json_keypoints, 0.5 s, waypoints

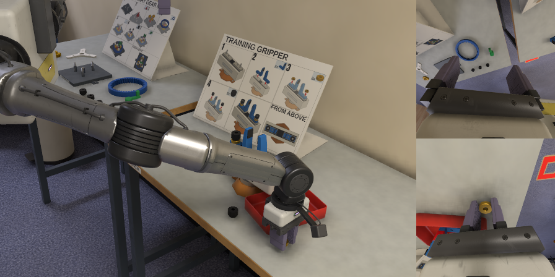R 661 -369 28, 0 -1 -100, -78 -62 0, 23. L 392 453 341, 0 0 -100, 0 -100 0, 94. Base. Camera 432 -1179 745, 6 87 -49, 100 -6 2
{"right": {"points": [660.7, -367.9, 147.6, 677.8, -355.2, 27.5, 644.0, -382.2, 27.6]}, "left": {"points": [391.7, 453.3, 460.6, 391.8, 396.3, 340.6, 391.7, 510.3, 340.6]}, "base": [0.0, 0.0, 0.000]}

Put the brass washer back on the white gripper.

{"right": {"points": [663.1, -319.9, 239.6, 675.7, -310.1, 119.5, 649.7, -331.3, 119.7]}, "left": {"points": [391.8, 453.2, 460.6, 391.9, 396.2, 340.6, 391.7, 510.2, 340.6]}, "base": [0.1, 0.0, 0.000]}
